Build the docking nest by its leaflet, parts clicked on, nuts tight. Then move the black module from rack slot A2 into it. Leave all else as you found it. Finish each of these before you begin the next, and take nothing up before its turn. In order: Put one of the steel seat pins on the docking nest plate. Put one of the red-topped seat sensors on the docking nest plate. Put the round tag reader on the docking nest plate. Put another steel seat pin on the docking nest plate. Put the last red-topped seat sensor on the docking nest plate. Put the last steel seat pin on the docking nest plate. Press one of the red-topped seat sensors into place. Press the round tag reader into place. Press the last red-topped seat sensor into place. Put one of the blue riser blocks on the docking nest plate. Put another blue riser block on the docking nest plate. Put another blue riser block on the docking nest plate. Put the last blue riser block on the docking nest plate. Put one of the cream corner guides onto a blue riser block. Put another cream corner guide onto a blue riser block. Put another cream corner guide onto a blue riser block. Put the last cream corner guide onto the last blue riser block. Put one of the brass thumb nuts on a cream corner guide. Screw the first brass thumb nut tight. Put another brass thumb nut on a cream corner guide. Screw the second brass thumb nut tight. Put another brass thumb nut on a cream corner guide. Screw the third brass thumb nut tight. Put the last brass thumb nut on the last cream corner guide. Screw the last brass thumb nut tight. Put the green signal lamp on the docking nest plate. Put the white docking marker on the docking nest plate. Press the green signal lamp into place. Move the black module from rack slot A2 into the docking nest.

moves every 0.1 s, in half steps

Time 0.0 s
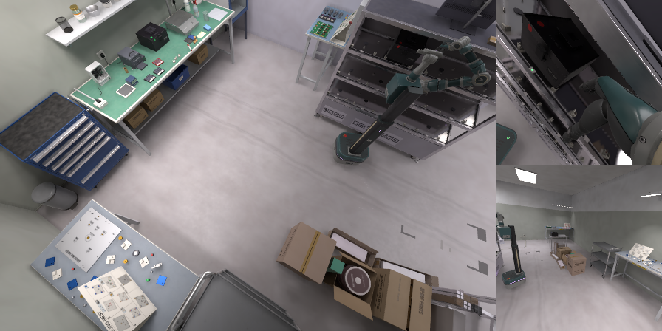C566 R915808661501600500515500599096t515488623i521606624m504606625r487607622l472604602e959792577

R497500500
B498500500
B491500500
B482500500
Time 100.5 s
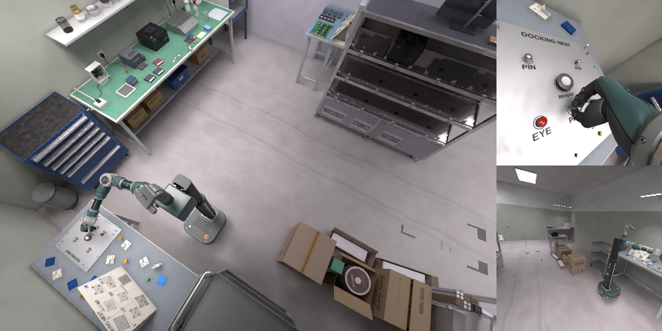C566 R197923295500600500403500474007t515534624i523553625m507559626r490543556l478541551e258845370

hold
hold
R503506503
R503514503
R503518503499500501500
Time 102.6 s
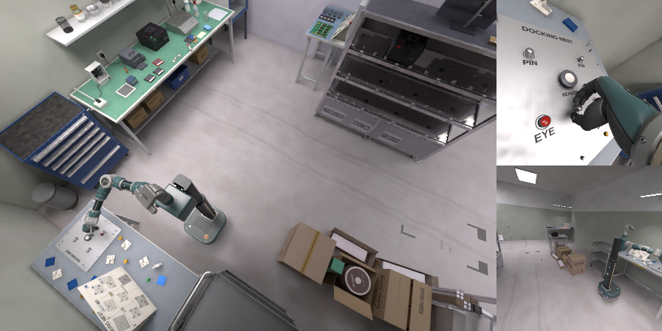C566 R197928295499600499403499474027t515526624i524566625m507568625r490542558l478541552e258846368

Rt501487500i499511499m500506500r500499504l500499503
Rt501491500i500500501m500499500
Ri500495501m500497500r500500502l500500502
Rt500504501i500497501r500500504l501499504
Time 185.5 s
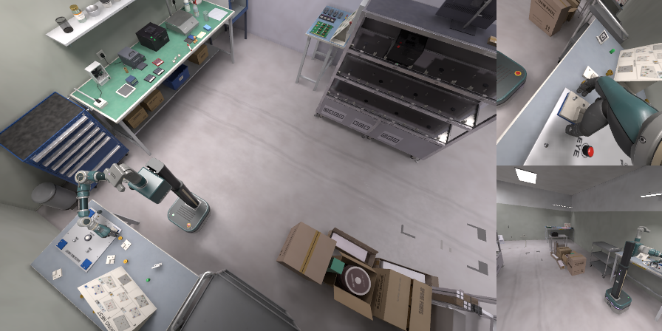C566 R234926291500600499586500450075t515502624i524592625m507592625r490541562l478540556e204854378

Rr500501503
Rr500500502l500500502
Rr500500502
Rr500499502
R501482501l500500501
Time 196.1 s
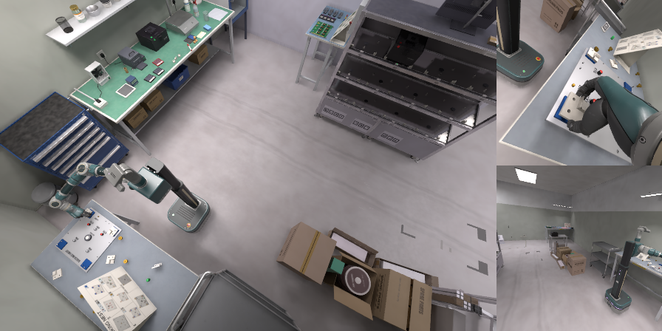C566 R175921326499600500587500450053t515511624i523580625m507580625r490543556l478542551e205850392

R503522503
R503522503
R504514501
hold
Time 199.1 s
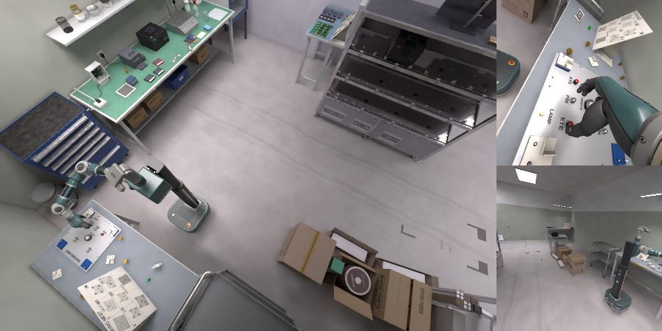C566 R192909305500600501569501428076t515501624i524592626m507592625r490540566l479539559e205847393

R584500401499530499500
R584500401497530500500
R584500401499530501500
R582498399499528501500e496496432
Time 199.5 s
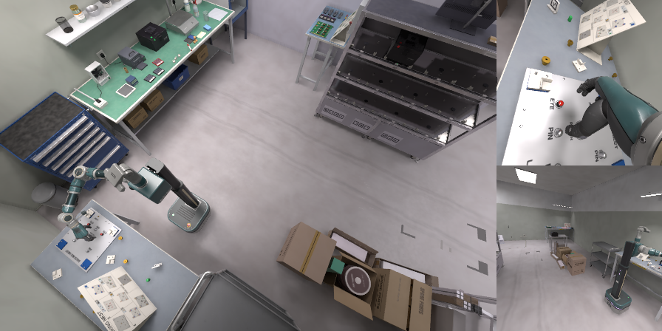C566 R208909284500600501553501415076t515501624i524592626m507592625r490540566l479539559e204848383

R584498398499528501500e499488424
R582498399497530500500e503488419
R584498401497530500500e508488410
R584498401499530501500
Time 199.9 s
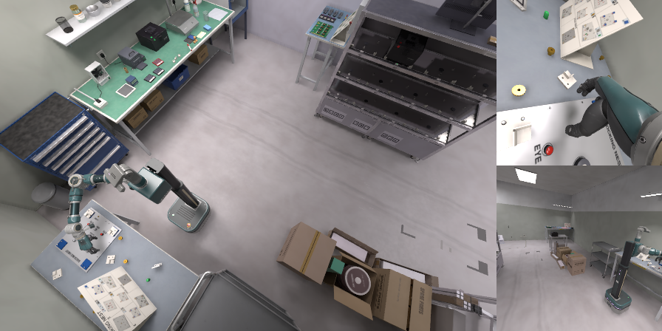C566 R222909266500600501537500407076t515501624i524592626m507592625r490540566l479539559e204845367

R584500401499530501500
R580504405500530500500
R573508413500528500500
R557520430499526501500e532500419
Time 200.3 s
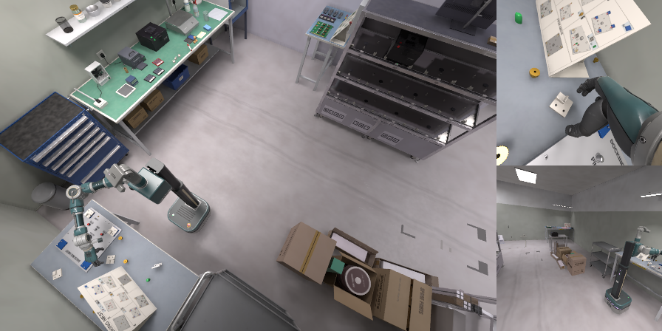C566 R239911244500600501515501401076t515501624i524592626m507592625r490540566l479539559e209844346

R537538458499522501500
R518536483497514500500
R505522497
hold
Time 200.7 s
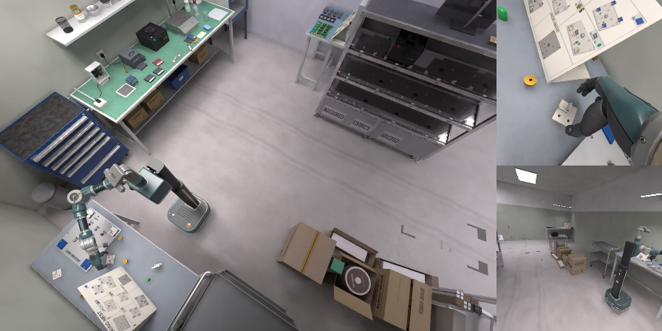C566 R242916240500600500507500400076t515501624i524592626m507592625r490540566l479539559e213846339

R503500500500502500500
hold
hold
R500522503
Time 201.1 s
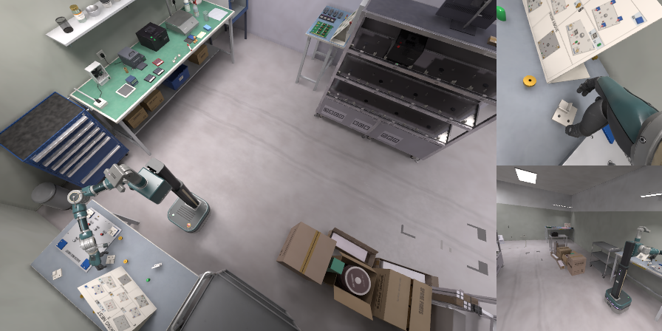C566 R242916240501600500506500400076t515501624i524592626m507592625r490540566l479539559e213846339

R499546501
R499562501
R501558501e508526488
R503546503
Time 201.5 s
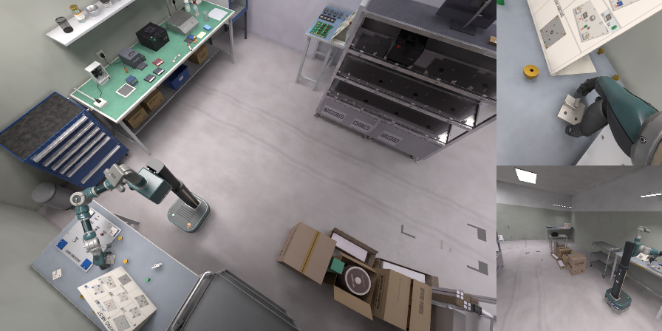C566 R241927240501600500506500400076t515501624i524592626m507592625r490540566l479539559e214851338

R501532501
R501518501
hold
hold
Rt500504500i500498500m499497500
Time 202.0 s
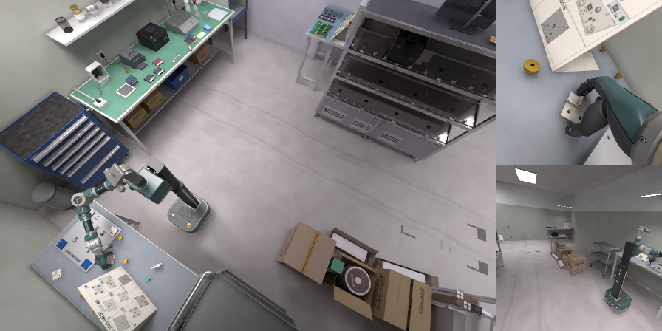C566 R241931240500600500506500400076t515501624i524592626m507592625r490540566l479539559e214853337

Rt500506500i500496500m500495500
hold
Rt500505500i500496500m500495500
Rt500505500i500496500m500495500
Rt500505500i500496500m500495500
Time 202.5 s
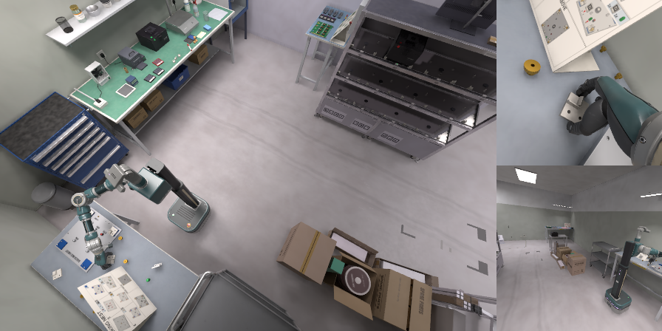C566 R241932240500600500506500400063t515508624i524586626m507587625r490540566l479539559e214853337

Rt500505500i500496500m500495500
Rt500505500i500496500m500495500
Rt500504500i500496500m500495500
Rt500499500i500501500m500495500
Ri500501500m500499500
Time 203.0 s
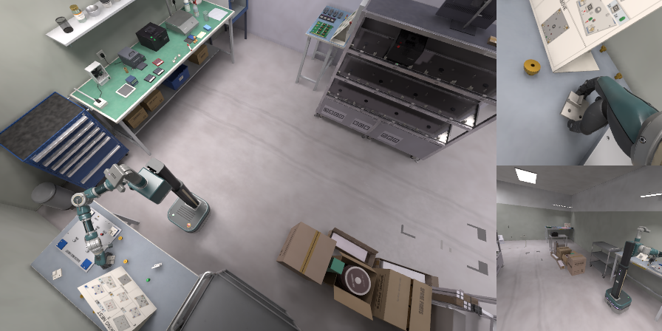C566 R241931240500600500506500400057t515511624i524583626m507583625r490540566l479539559e214853337

Rt501505500i500498500m500498500r500500499
Rt501512499i500494499m500495499r500500497l500500498
Rt501516498i499492499m499493498
Rr500500497l501500497
Ri499492500m500491499r500500497
Rm500492499l501501498
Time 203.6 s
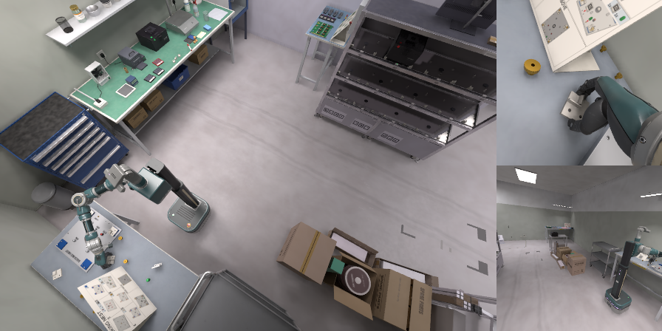C566 R241932240500600500506500400053t515514624i523582625m506582625r490540563l479539557e214853337

Rr500500497l500500498
Rt500515498l500500498
Rr500501497l500500498
hold
Rr500501498l500501498
R503500503
Rr500501498
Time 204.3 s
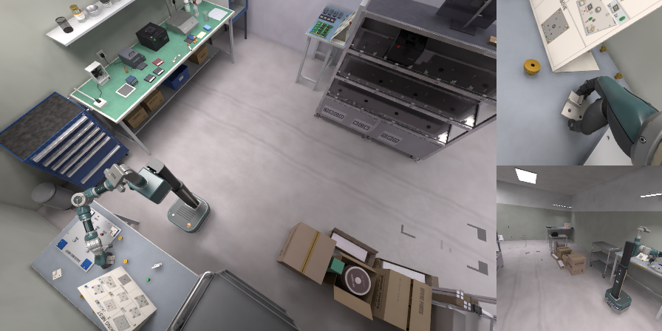C566 R241932240501600500506500400053t515514624i523582626m506582625r490541557l478540552e214853337

hold
Ri500492499l500501499
Rr499501499
hold
R501486501
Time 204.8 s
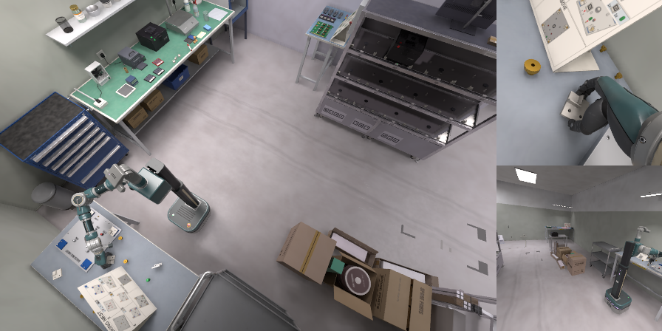C566 R241932240500600500506500400053t514514624i524582625m506582625r490542556l478541551e214853337

R501458501
R501430501500496500500
R502416504500488500500
R488416519500474500500
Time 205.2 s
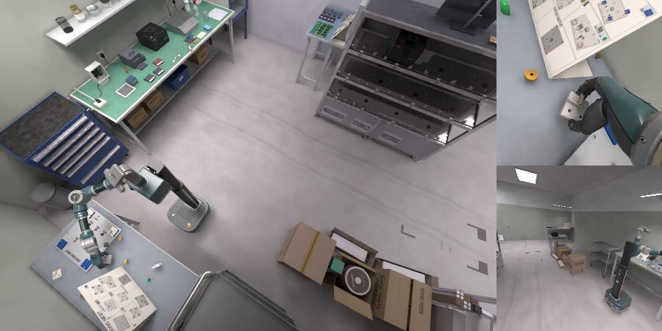C566 R241918241500600500512500401053t514514624i524582625m506582625r490542556l478541551e213848339

R467426546501456501500
R447448574500448500500
R434474594500448500500e469512588
R428494604501452499500e475518588
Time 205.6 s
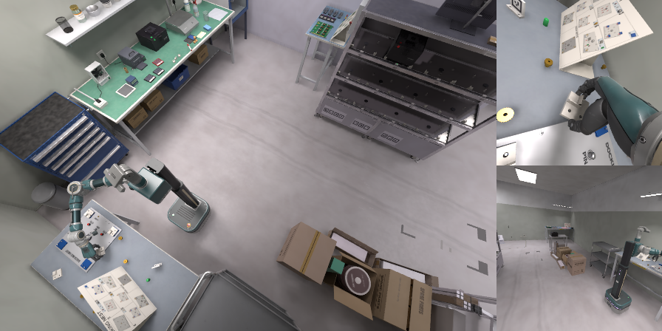C566 R230909256499600500544500410053t514514624i524582625m506582625r490542556l478541551e207846354

R426500606501452499500e482520583
R429502606501454499500e487520577
R426502606501454499500e492514568
R429500603501456499500
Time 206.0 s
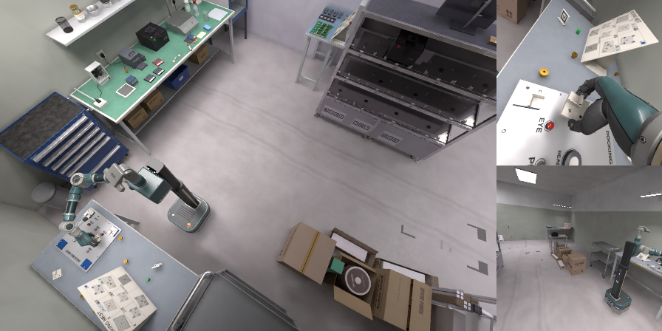C566 R215909277500600500570500429053t514514624i524582625m506582625r490542556l478541551e204849370

R433500596503458500500
R444502584503464500500
R454500569501470501500
R470502548500480500500
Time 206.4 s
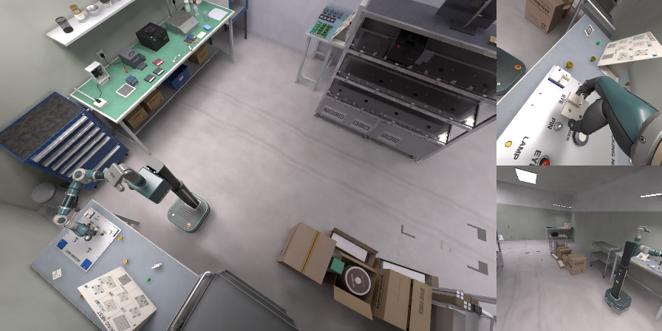C566 R204909293500600500585500448053t514514624i524582625m506582625r490542556l478541551e204850379

R487500523500490500500
R499500507503496500500
hold
hold
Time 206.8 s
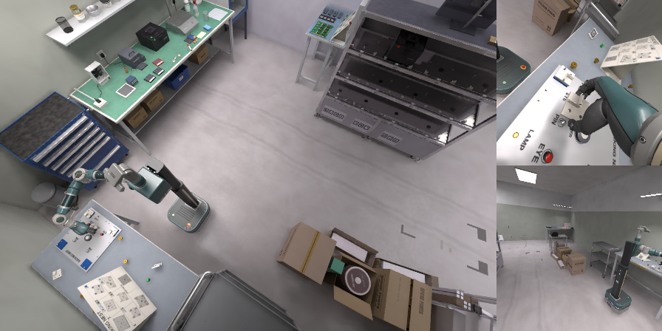C566 R203910295500600501587500450053t514514624i524582625m506582625r490542556l478541551e204850379

B501500500
B505496500
B514490499
B524481499
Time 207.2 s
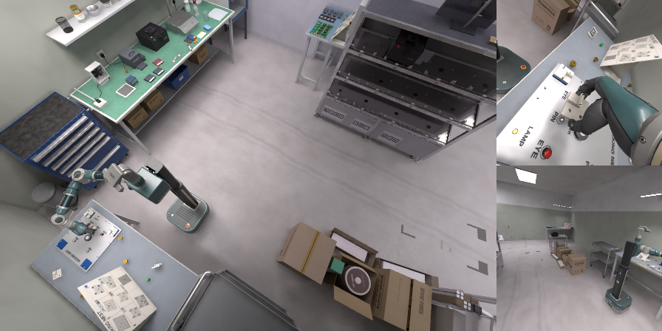C566 R200909294500600501587500450053t514514624i524582625m506582625r490542556l478541551e201850378

B534474499
B542468500
Rt502515499r500501500 B548464500
B551461499
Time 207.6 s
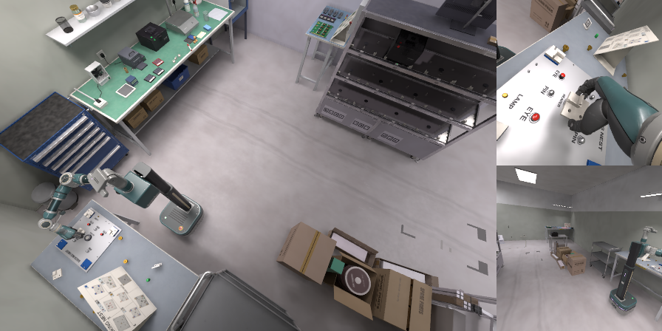C566 R179910285500600501586500450053t515513624i524581625m506582625r490543556l478541551e183850371

B553459499
B553459499
B551461499
B546465499
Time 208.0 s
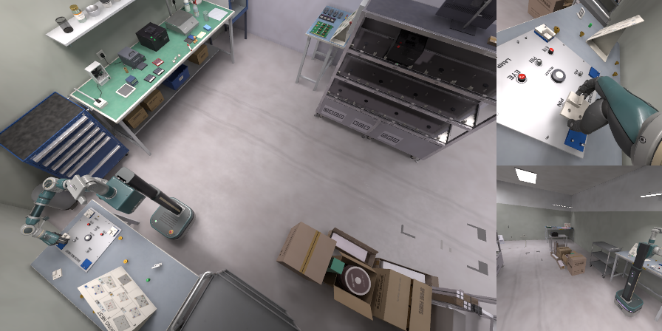C566 R157910276500600501586500450053t515513625i524581625m506582625r490543556l478541551e158850361

B539470500
B531476500
B522483500
B513490499
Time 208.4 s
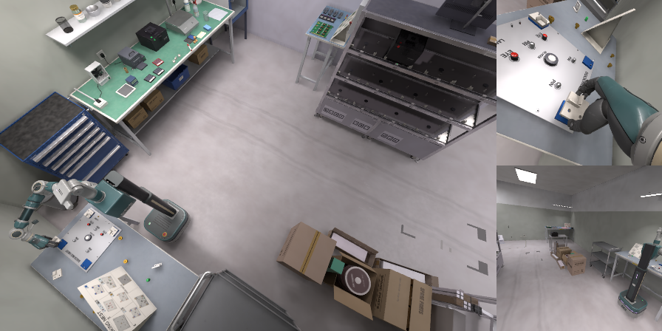C566 R141910270500600501586500449053t515513625i524581625m506582625r490543556l478541551e142850355

hold
hold
hold
hold
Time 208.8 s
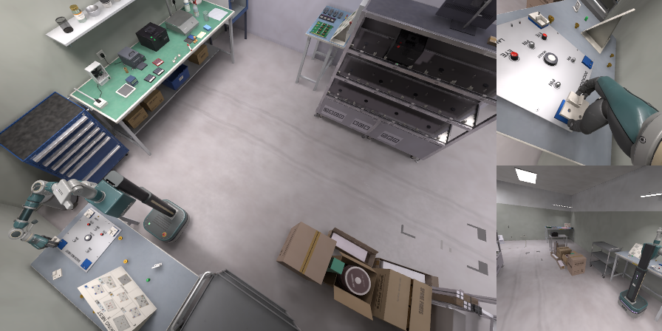C566 R140909270500600501586500449053t515513625i524581625m506582625r490543556l478541551e141850355

hold
hold
hold
hold
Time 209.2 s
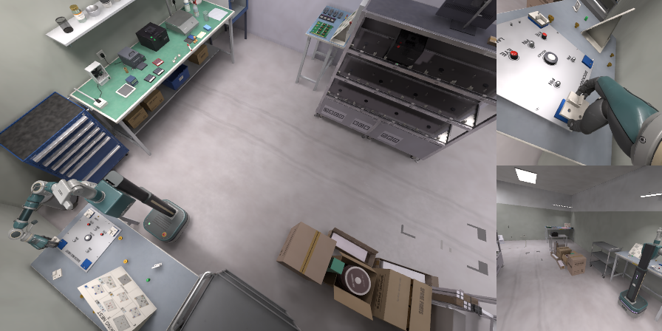C566 R140910270500600501586500449053t515513625i524581625m506582625r490543556l478541551e141850354

R504510493t500515498i499492500m500493499
R505524486
R505538488
R504538496
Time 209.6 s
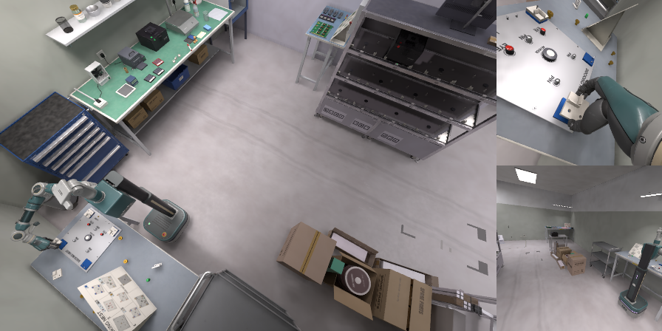C566 R140915268500600501586500449053t514513625i524581626m506582625r490543556l478541551e141852352

R504524501499500501500
hold
hold
hold
hold
